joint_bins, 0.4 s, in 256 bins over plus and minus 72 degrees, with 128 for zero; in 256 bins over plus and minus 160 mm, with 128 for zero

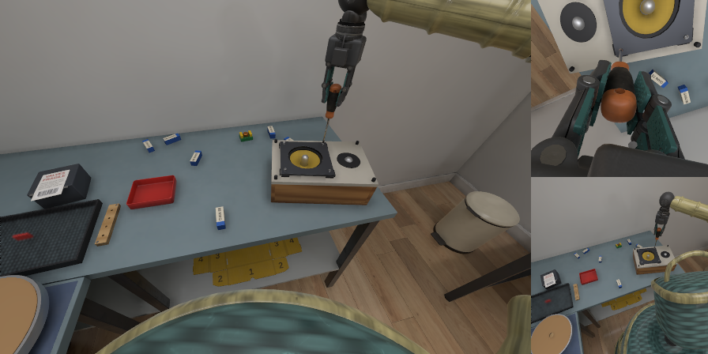R joints 119 40 79 96 -67 -96 -98, 739 -162 294, -1 0 -100, 46 89 -1, 30. Torso joints 519. Base. Head 3 46. Camera 130 4 569, 69 4 -72, 6 -100 0

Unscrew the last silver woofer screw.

123 128 135 128 126 124 60 48 128 128 128 128 128 128
